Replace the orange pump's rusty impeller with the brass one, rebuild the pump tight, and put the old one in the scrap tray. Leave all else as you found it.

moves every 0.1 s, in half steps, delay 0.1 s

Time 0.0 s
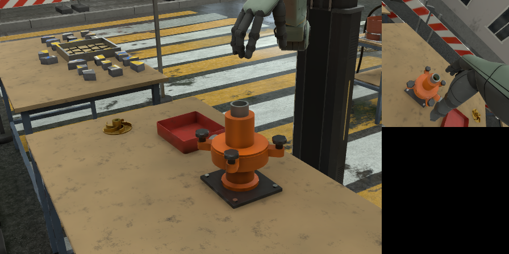C525 R545577530500600500422500438115t519487648i527625649m505626650r484626645e580587604

hold
R500494500
R500482500e500482500
R500466500e499466502
R500454500e500456500
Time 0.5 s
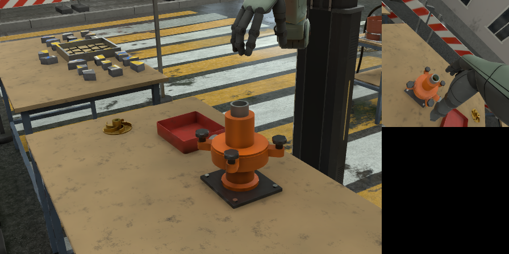C525 R545573530500600500422500438115t519487648i527625649m505626650r484626645e579583604

R501448503e498452495
R500454500e499456497
R500460500e500460500
R500460500e500460500
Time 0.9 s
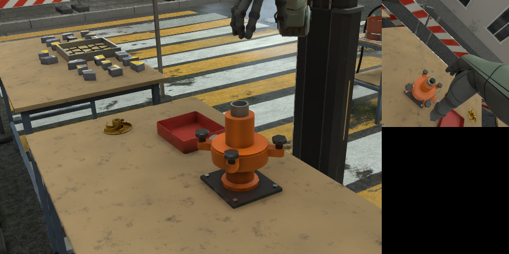C525 R545564530500600500422500438115t519487648i527625649m505626650r484626645e579575603

R500464500e501462503
R500474500e501470507
hold
hold
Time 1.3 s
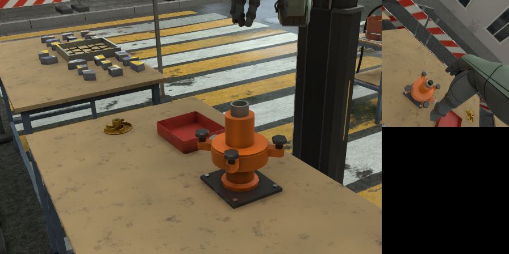C525 R545557530500600500422500438115t519487648i527625649m505626650r484626645e580567604

hold
hold
hold
B502500501
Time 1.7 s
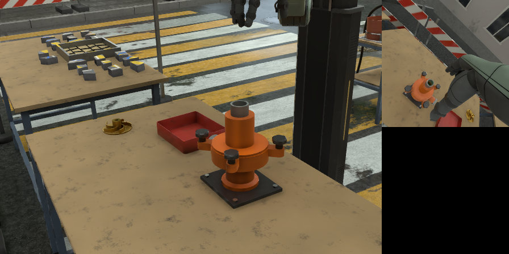C525 R545557530500600500422500438115t519487648i527625649m505626650r484626645e580567604

B510500507
B522500516
R495504496 B535501524
R495506493 B544501531
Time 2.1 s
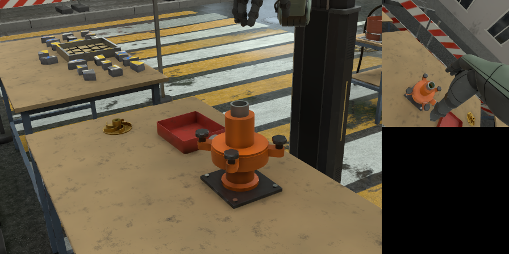C525 R546556522500600500424499435115t519487648i527625649m505626650r484626645e577567597

B550501534
B550502534
B545501532
B537501524
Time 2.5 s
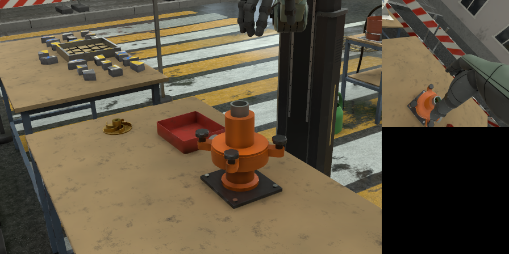C525 R547557501500600500431500427115t519487648i527625649m505626650r484626645e571567580

B526501517
R500498504 B512500509
hold
hold
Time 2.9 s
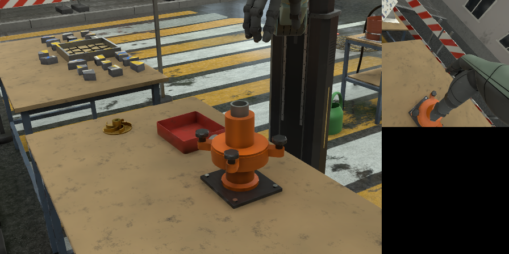C525 R548558494500600501434500425115t519487648i527625649m505626650r484626645e569567574

hold
hold
hold
hold
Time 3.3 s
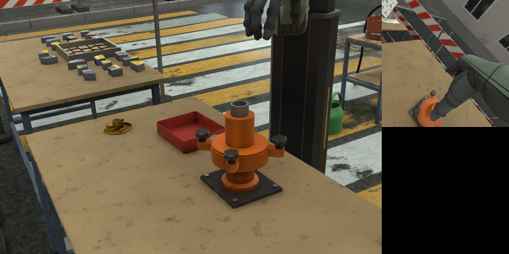C525 R548557495500600500434500425115t519487648i527625649m505626650r484626645e569567574

Ri498500500m500485500r500494501
Ri495500500m500453488r500468498
Ri494500499m502433460r501430472
Ri494500499m503446443r503432442
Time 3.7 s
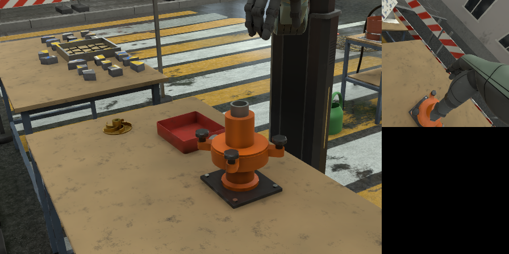C525 R548557495500600500434500425102t519487648i524625649m505592644r483604646e569567574

Rm503475454r506462442
Rr503490466
hold
Rr500499494
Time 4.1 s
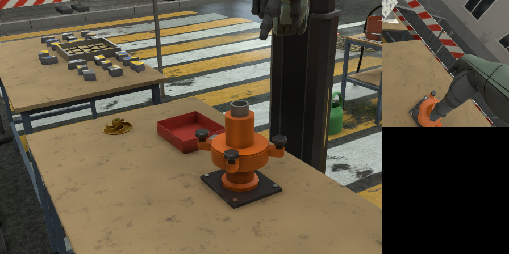C525 R548557495500600500434500425082t520487648i519625648m508553590r487548584e569567574

hold
R496504503500498500500t500502501i500491502
R487512514500492500500t500506501i500487502
R472522524500484500500t500509501i500486501
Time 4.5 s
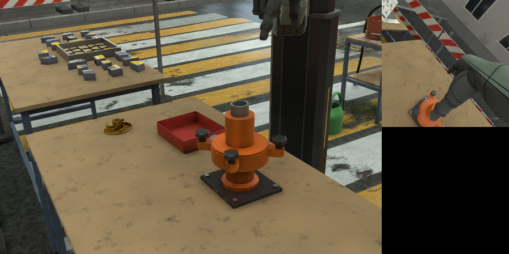C525 R547559496500600500436500423077t520489648i519617650m508553590r487548580e568568575

R457534537500474500500t500511501i500488500
R448544548500462500500t500509500i500490500
R441550551500452500500t500506499i500490500
R440554553501448498500t500505498i500489500
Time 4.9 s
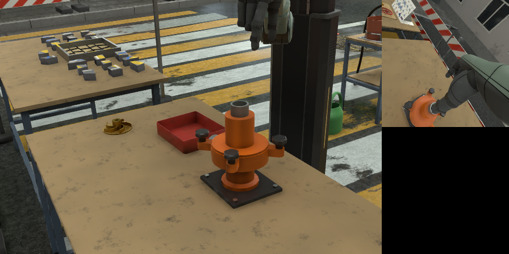C525 R536567505499600500459500409057t520501649i519602650m508553590r487548580e558578586

R440558553501446498500t500507500i500489500
R444562550500446500500t500509500i500495500
R449568544500448500500t500510500i500496500
R457570537501452498500t500511500
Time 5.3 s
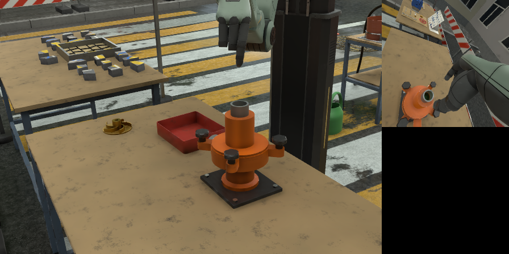C525 R526579515499600500494500400045t520509649i519593650m508553590r487548580e549584597

R470566525501462498500t500511500
R483560516500472500500t500506500i501491499m500500498r500500499
R492546507500482500500t500499500i500499500m500500499r500501500
R498530504500490500500t499500500
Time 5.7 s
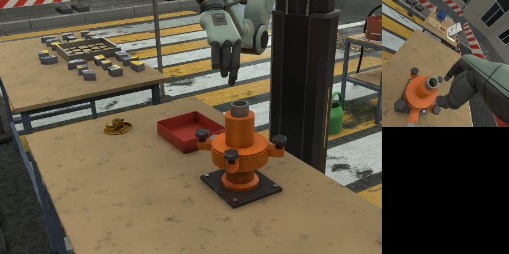C525 R520594520500600500522500403031t520519649i520587649m508553589r487548579e545589607

R500512500500496500500t500502500m500500501
hold
hold
Rr500499500
R496504503500504500500
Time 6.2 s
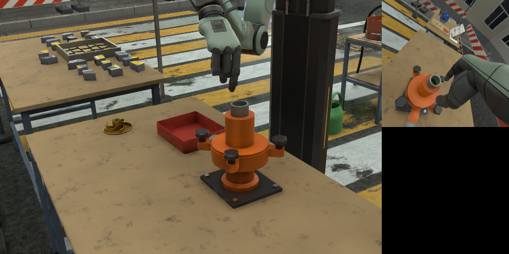C525 R520596520500600500524500403031t520521649i520590650m508553590r487549580e545589607

R486514511500512500500
R472526520500526500500
R457538528500544500500
R447548534500558500500
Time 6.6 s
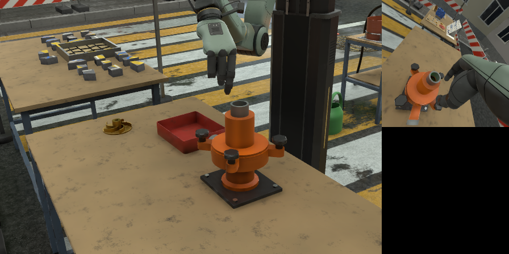C525 R515600523500600500510500400031t520521649i520590650m508553590r487548580e547593613

R446556538500568500500
R449560535499572502500
R456570530499572502500
R467574522501562503500
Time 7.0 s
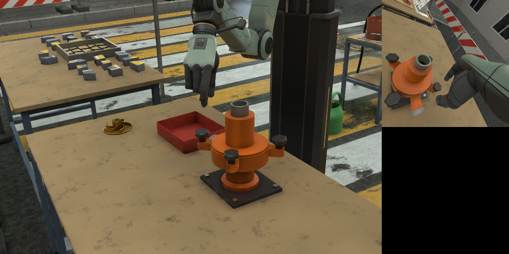C525 R505611530501600500466500406031t520521649i519590650m508553590r487548580e552598621

R480574513501544503500
R491564505501526503500
R499550502499512502500
R500532500
